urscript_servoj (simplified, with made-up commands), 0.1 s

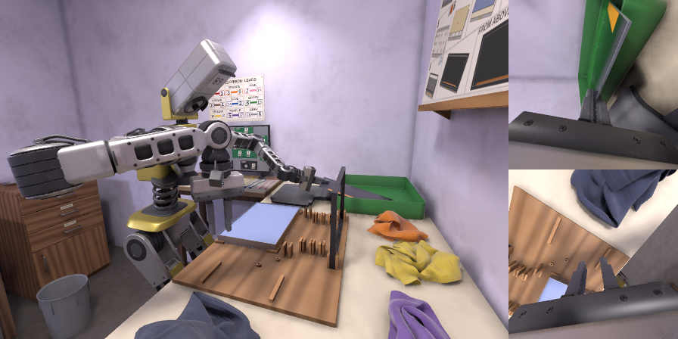R joints 88 83 -78 129 -84 98 -82, 318 -320 164, 0 0 -100, -78 -62 0, 26. L joints 66 69 -98 110 -16 -61 14, 546 387 94, 91 31 -26, -28 3 -96, 2. Torso joints 357. Base. Camera 551 -804 401, -28 94 -20, 96 28 -4
right: servoj([1.5284, 1.4442, -1.3610, 2.2555, -1.4706, 1.7021, -1.4233])
right: rq_move(196)
left: servoj([1.1442, 1.2074, -1.7028, 1.9186, -0.2822, -1.0686, 0.2445])
left: rq_move(250)
set_torso([0.357])
set_base([0.000, 0.000, 0.0000])

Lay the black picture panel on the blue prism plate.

right: servoj([1.5277, 1.4455, -1.3615, 2.2566, -1.4715, 1.7007, -1.4236])
left: servoj([1.1979, 1.2238, -1.7339, 1.9453, -0.2697, -1.0766, 0.2441])
left: rq_move(255)
set_base([0.000, 0.000, 0.0004])
